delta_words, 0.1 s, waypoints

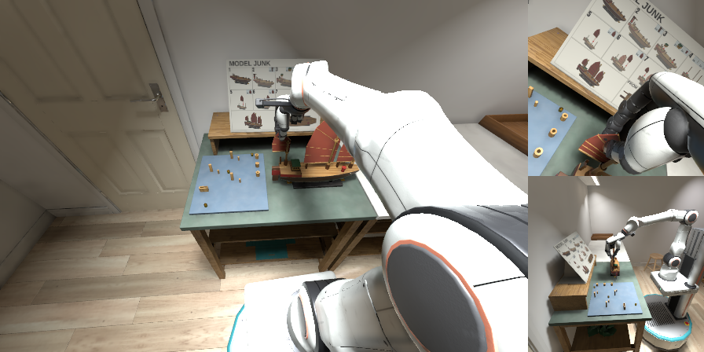R 65 411 593, -4 99 11, -7 -11 99, 0, tips 21 56 176, 33 73 178, 8 73 177, -14 60 80, -29 55 75. Base. Head -8 47. Camera 648, 0 73 68, 100 0 0

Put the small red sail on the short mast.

R down 35t504528488i497485494m500487493r500500499l501500501 B500500500 E500497
